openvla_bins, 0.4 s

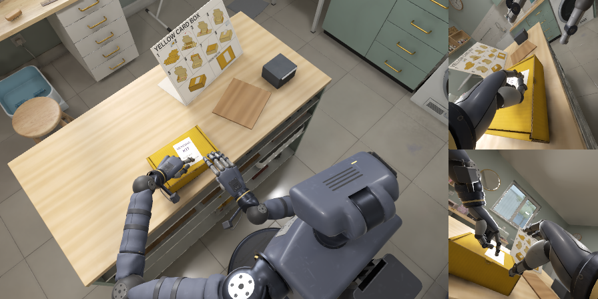R -40 70 1077, -52 -36 77, -35 -74 -58, 94, tips 15 -7 124, 21 101 126, 4 101 125, -12 101 122, -27 100 104. L -165 87 1170, 13 25 96, -51 84 -15, 0, tips 32 -78 95, 29 -109 122, 5 -40 64, -10 -38 59, -22 -37 55. Base. Camera 2025, -1 -44 -90

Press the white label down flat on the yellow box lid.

128 128 128 128 128 128 248 128 128 128 128 128 128 128 128 128 128 128 128 128 128 128 97 137 84 129 125 120 0 128 128 128 128 128 128 128 128 128 128 128 128 128 128 128 128 128 128
